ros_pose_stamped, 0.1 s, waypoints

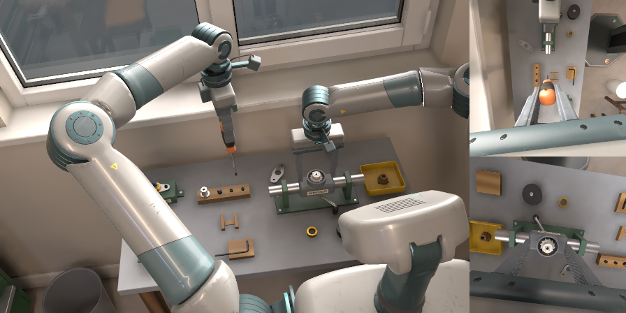R 584 14 123, 0 -1 -100, 1 100 -1, 78. L 584 235 333, 0 0 -100, -99 -17 0, 31. Base. Camera -235 191 1151, 67 3 -74, -8 -99 -11
right_pose: {position: {x: 0.5837, y: 0.0136, z: 0.1230}, orientation: {x: 0.004, y: 1.000, z: -0.003, w: 0.001}}
right_gripper: {position: 0.0780}
left_pose: {position: {x: 0.5840, y: 0.2347, z: 0.3327}, orientation: {x: 0.765, y: -0.644, z: 0.001, w: 0.001}}
left_gripper: {position: 0.0310}
base: {forward: 0.0000, left: 0.0000, turn_left: 0.000}

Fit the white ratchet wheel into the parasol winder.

right_pose: {position: {x: 0.5733, y: 0.0079, z: 0.1402}, orientation: {x: 0.008, y: 1.000, z: 0.001, w: -0.002}}
left_pose: {position: {x: 0.5842, y: 0.2351, z: 0.3327}, orientation: {x: 0.764, y: -0.646, z: 0.001, w: 0.000}}
left_gripper: {position: 0.0216}
base: {forward: -0.0004, left: 0.0000, turn_left: 0.000}
